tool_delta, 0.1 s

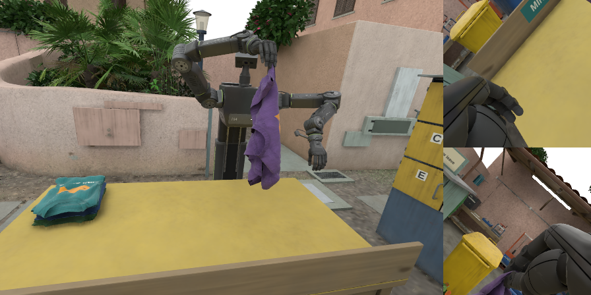R 171 -43 796, 23 81 -54, 32 -58 -75, 0, tips 13 36 105, 18 45 106, 3 40 106, -11 38 102, -23 39 92. L 450 375 919, 0 100 0, -3 0 100, 40, tips 12 -13 104, 18 -65 105, 4 -65 105, -11 -66 102, -24 -67 92. Base. Camera 1329, 2 32 95, 100 -7 0

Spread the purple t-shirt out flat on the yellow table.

R496509482496501498500t505536478i498478488m502488493r500500500l500501500 L500500500500500500501t500500500i500500500m500500500r500500500
